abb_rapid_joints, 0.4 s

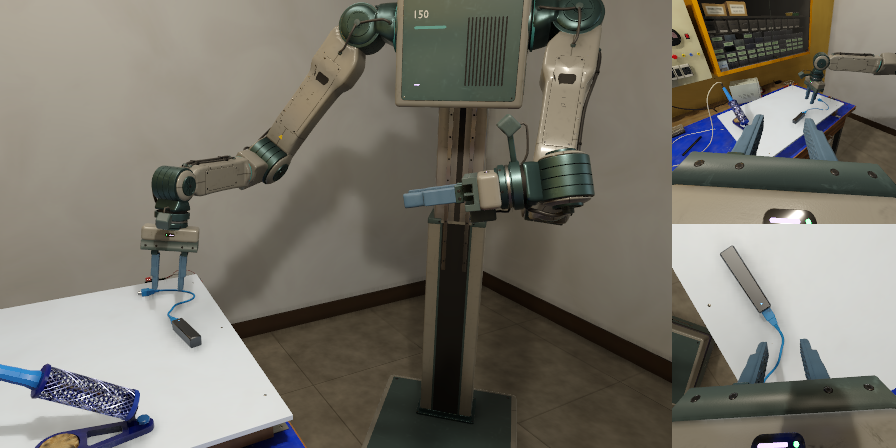R joints 12 35 82 33 -83 -34, 558 -530 81, 19 -5 -98, 47 -87 14, 40. L joints 30 -5 81 74 -89 -77, 654 -5 326, 7 -98 -18, -99 -5 -14, 50. Torso joints 929. Camera 1426 121 524, -91 -30 -29, -31 95 -1
T_ROB_R: MoveAbsJ [11.5,35.4,82.0,32.8,-83.4,-33.6], vmax, fine, tool0;
T_ROB_R: g_MoveTo 39.8;
T_ROB_L: MoveAbsJ [30.4,-4.7,80.9,74.2,-89.2,-76.8], vmax, fine, tool0;
T_ROB_L: g_MoveTo 50.2;
Set_torso [928.6];

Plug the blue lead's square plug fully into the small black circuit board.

T_ROB_R: MoveAbsJ [-2.8,43.5,92.2,29.6,-67.3,9.9], vmax, fine, tool0;
T_ROB_L: MoveAbsJ [30.4,-4.7,80.8,74.2,-89.2,-76.8], vmax, fine, tool0;
